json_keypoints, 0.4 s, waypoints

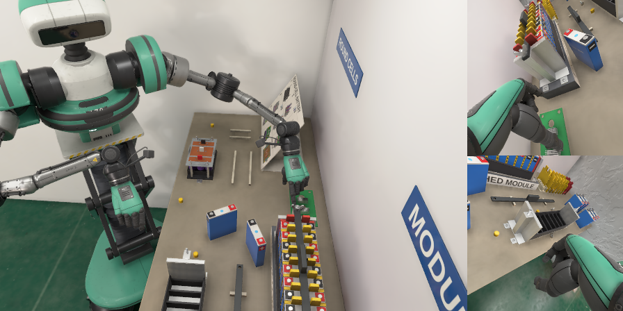R 407 -4 966, -1 -1 -100, 100 -1 -1, 18, tips 15 24 125, 15 69 126, 7 43 74, -10 40 66, -21 39 60. L 507 493 922, 3 3 -100, -95 32 -2, 63, tips 15 7 125, 15 -98 126, 7 -44 74, -10 -40 66, -21 -39 59. Base. Camera 1102 -95 1785, -65 39 -65, 51 86 1
{"right": {"points": [408.3, -2.9, 1086.2, 387.9, -3.9, 966.4, 425.5, -4.4, 965.9], "thumb": [15.0, 23.8, 124.6], "index": [15.1, 69.5, 125.6], "middle": [6.7, 43.4, 73.6], "ring": [-10.0, 39.8, 65.7], "little": [-21.4, 38.8, 59.9]}, "left": {"points": [502.7, 490.1, 1042.2, 467.4, 506.5, 921.3, 546.2, 479.7, 923.3], "thumb": [14.7, 7.2, 124.5], "index": [15.0, -98.3, 126.0], "middle": [6.6, -44.0, 74.0], "ring": [-10.2, -40.0, 65.7], "little": [-21.2, -39.3, 59.4]}, "base": [0.0, 0.0, 0.000]}

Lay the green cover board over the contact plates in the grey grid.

{"right": {"points": [408.5, -2.9, 1086.1, 388.0, -3.8, 966.4, 425.6, -4.3, 965.9], "thumb": [15.0, 23.9, 124.6], "index": [15.0, 69.3, 125.5], "middle": [6.6, 43.5, 73.8], "ring": [-10.1, 39.9, 65.7], "little": [-21.0, 39.3, 59.6]}, "left": {"points": [509.7, 573.2, 966.8, 470.4, 581.1, 846.3, 552.0, 565.1, 847.4], "thumb": [14.9, 6.5, 124.2], "index": [15.0, -100.9, 125.1], "middle": [6.6, -43.3, 73.4], "ring": [-10.3, -40.7, 65.4], "little": [-20.7, -39.5, 59.1]}}
